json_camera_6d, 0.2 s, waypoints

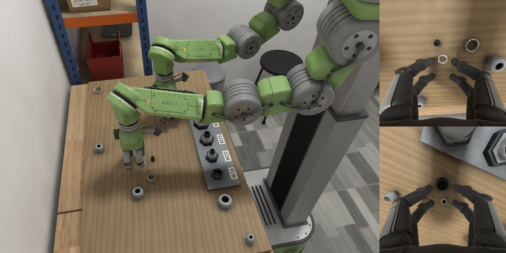R -84 -56 1136, -1 69 72, 56 60 -57, 37, tips 19 -26 147, 18 27 146, -18 26 146, -18 -26 147. L -172 103 993, -1 69 72, 7 72 -69, 30, tips 18 23 146, 18 -23 146, -18 -23 146, -18 23 146. Base. Camera 832, 1 -69 -72
{"right": {"position": [-0.084, -0.056, 1.136], "rotation": [0.829, -0.399, 0.392, 0.559, 0.604, -0.568], "gripper": 0.037, "thumb": [0.019, -0.026, 0.147], "index": [0.018, 0.027, 0.146], "middle": [-0.018, 0.026, 0.146], "ring": [-0.018, -0.026, 0.147]}, "left": {"position": [-0.172, 0.103, 0.993], "rotation": [0.998, -0.042, 0.054, 0.067, 0.722, -0.688], "gripper": 0.030, "thumb": [0.018, 0.023, 0.146], "index": [0.018, -0.023, 0.146], "middle": [-0.018, -0.023, 0.146], "ring": [-0.018, 0.023, 0.146]}, "base": [0.000, 0.000, 0.000]}

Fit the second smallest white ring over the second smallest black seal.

{"right": {"position": [-0.084, -0.056, 1.136], "rotation": [0.829, -0.399, 0.391, 0.559, 0.605, -0.568], "gripper": 0.037, "thumb": [0.019, -0.026, 0.146], "index": [0.018, 0.027, 0.146], "middle": [-0.018, 0.026, 0.146], "ring": [-0.018, -0.027, 0.147]}, "left": {"position": [-0.172, 0.106, 0.996], "rotation": [0.998, -0.042, 0.054, 0.067, 0.723, -0.688], "gripper": 0.030, "thumb": [0.018, 0.022, 0.147], "index": [0.018, -0.023, 0.146], "middle": [-0.018, -0.022, 0.146], "ring": [-0.018, 0.022, 0.146]}, "base": [0.000, 0.000, 0.000]}
